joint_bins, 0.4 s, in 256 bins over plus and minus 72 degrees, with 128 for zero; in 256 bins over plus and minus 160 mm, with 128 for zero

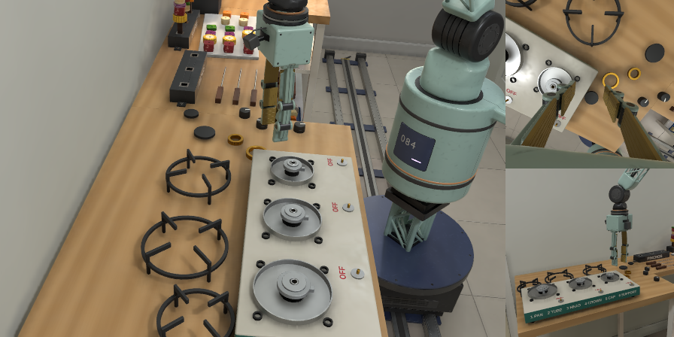R joints 4 26 114 1 40 15, 688 -46 133, 0 1 -100, -35 -94 -1, 66. Torso joints 28. Base. Camera 1406 683 743, -54 -60 -59, -77 63 7

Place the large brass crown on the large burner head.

136 132 132 127 120 69 95 128 128 128 128
